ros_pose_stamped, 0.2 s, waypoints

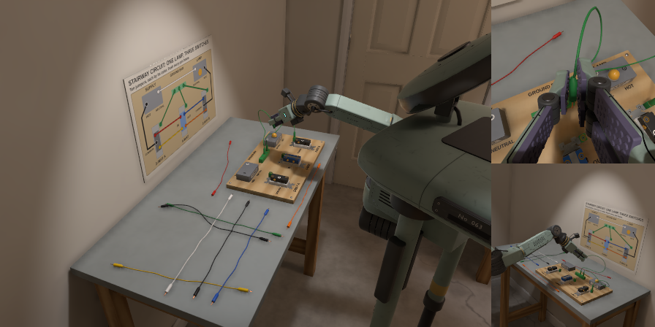R 836 -128 173, 79 7 -61, 10 -100 0, 7. Base. Camera -180 715 823, 69 -48 -54, -58 -81 -2
pose: {position: {x: 0.8356, y: -0.1282, z: 0.1734}, orientation: {x: -0.896, y: -0.043, z: -0.442, w: 0.020}}
gripper: {position: 0.0075}
base: {forward: 0.0000, left: 0.0000, turn_left: 0.000}

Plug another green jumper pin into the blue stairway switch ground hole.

pose: {position: {x: 0.8166, y: -0.1412, z: 0.1371}, orientation: {x: -0.869, y: -0.086, z: -0.485, w: 0.050}}
gripper: {position: 0.0000}
